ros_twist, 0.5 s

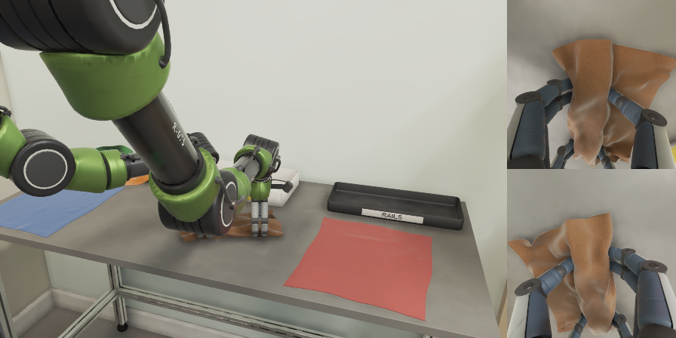R 709 -178 18, -3 -1 -100, -94 -33 3, 45, tips 0 -31 144, 12 31 146, -12 31 146. L 662 -47 17, -4 -2 -100, 94 33 -4, 44, tips 0 30 144, 12 -31 146, -12 -31 146. Base. Camera -219 -480 566, 88 30 -37, 32 -95 0

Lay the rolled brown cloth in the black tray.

right_twist: {linear: {x: 0.000, y: -0.002, z: 0.001}, angular: {x: 0.00, y: 0.00, z: 0.00}}
right_gripper: {position: 0.030}
right_thumb: {thumb_x: 0.000, thumb_y: 0.000, thumb_z: 0.000}
right_index: {index_x: 0.000, index_y: 0.000, index_z: 0.000}
right_middle: {middle_x: 0.000, middle_y: 0.000, middle_z: 0.000}
left_twist: {linear: {x: 0.000, y: -0.001, z: 0.001}, angular: {x: 0.00, y: 0.00, z: 0.00}}
left_gripper: {position: 0.028}
left_thumb: {thumb_x: 0.000, thumb_y: 0.000, thumb_z: 0.000}
left_index: {index_x: 0.000, index_y: 0.000, index_z: -0.002}
left_middle: {middle_x: 0.000, middle_y: 0.000, middle_z: 0.000}
cmd_vel: {linear: {x: 0.000, y: 0.000}, angular: {z: 0.000}}
